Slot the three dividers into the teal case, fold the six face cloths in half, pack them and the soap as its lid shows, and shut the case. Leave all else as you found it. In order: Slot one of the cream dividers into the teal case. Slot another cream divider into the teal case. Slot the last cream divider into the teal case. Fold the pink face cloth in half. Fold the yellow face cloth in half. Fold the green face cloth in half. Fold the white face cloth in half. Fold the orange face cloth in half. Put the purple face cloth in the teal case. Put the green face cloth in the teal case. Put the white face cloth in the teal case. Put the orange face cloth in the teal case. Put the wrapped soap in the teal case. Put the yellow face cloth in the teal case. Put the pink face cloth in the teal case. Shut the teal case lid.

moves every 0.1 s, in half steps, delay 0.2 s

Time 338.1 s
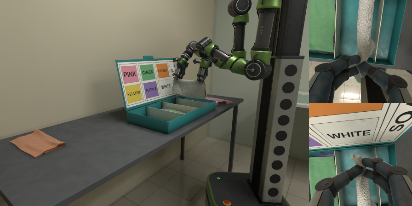C513 R540544619476595522563498578000t500496641i512511644m488510644e646520621 L577544590487599508562502579000t500506641i512491644m488492644e628520512

R499510502 L499510502
R496524507501500502500 L498522507
R497540511 L497538511
R500550513503500503500 L500548513500502500500
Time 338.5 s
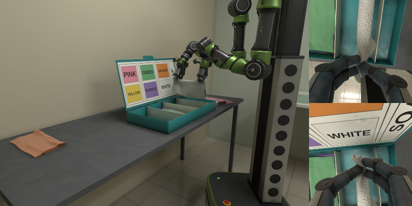C513 R540545619476595522563498578000t500496641i512511644m488510644e646520620 L577545590487599508562502578000t500506641i512491644m488492644e628520512

R503550510 L503550510
R507548508 L506548507
R509544508 L508544506
R509540510 L511542509
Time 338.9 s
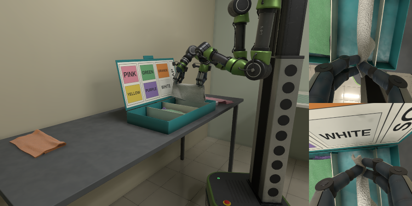C513 R539553622474594523563498578000t500496641i512511644m488510644e649520620 L576553592487599508562502578000t500506641i512491644m488492644e628520511

R515536514 L515536514
R519530522 L519530522
R521530523 L521528523
R518530520 L519530522
